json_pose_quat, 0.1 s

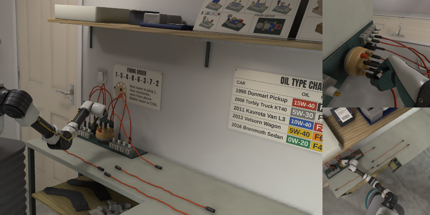R 733 -320 943, 70 -44 -56, 52 86 -2, 4, tips 17 32 125, 16 57 126, 7 45 62, -10 43 55, -22 42 50. Base. Camera -1237 -1083 1595, 94 21 -25, 24 -97 6
{"arm": {"position": [0.733, -0.320, 0.943], "rotation": [0.449, 0.233, 0.852, -0.134], "gripper": 0.004, "thumb": [0.017, 0.032, 0.125], "index": [0.016, 0.057, 0.126], "middle": [0.007, 0.045, 0.062], "ring": [-0.010, 0.043, 0.055], "little": [-0.022, 0.042, 0.050]}, "base": [0.000, 0.000, 0.000]}

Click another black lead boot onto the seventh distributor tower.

{"arm": {"position": [0.732, -0.320, 0.935], "rotation": [0.446, 0.241, 0.854, -0.120], "gripper": 0.000, "thumb": [0.016, 0.050, 0.119], "index": [0.019, 0.039, 0.119]}}
